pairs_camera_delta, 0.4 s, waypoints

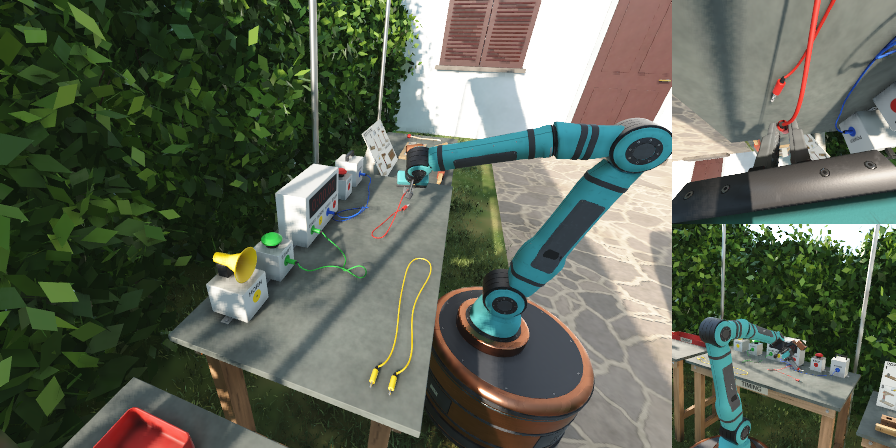R 290 -136 1249, 5 32 94, -100 -5 7, 14. Camera 618, 1 -86 -51

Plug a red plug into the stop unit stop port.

position x=-47 y=-28 z=+33 rotation rx=-1.8 ry=-23.9 rz=-14.1 grip=-13
